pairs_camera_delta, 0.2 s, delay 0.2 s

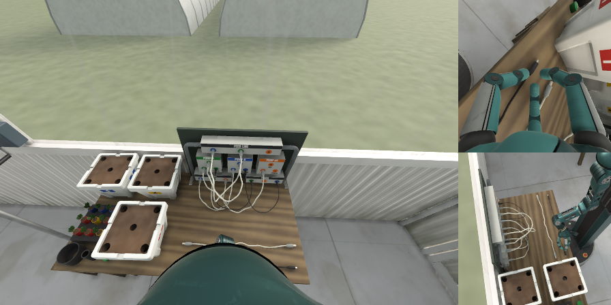R -188 510 747, -79 31 53, -16 -94 31, 23, tips 0 -20 152, 17 10 152, -17 10 153. Base. Camera 1694, 0 -67 -74

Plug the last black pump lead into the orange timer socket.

position x=-26 y=+4 z=+10 rotation rx=+0.0 ry=-0.4 rz=-0.4 grip=-2 thumb thumb_x=+0 thumb_y=+1 thumb_z=+1 index index_x=-1 index_y=+0 index_z=+0 middle middle_x=+1 middle_y=+0 middle_z=+0 | base forward=+0 left=+0 turn_left=+0.0
